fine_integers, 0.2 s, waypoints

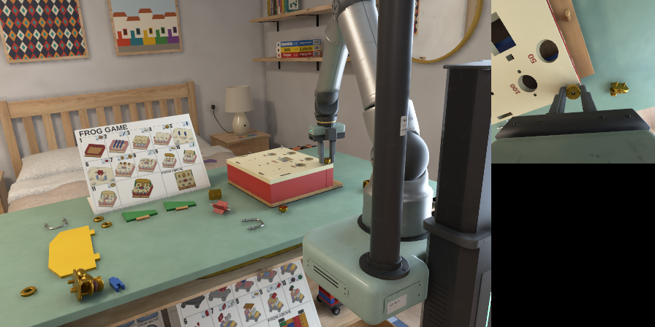R 477 -158 115, 0 0 -100, -26 -97 0, 27. Base. Camera -510 645 502, 86 -43 -29, -46 -88 -7
47653,-15829,11497,-31137,4115,9,2696,0,0,0

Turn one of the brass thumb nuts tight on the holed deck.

47768,-15924,11502,-29447,10913,2,1472,1,4,-1
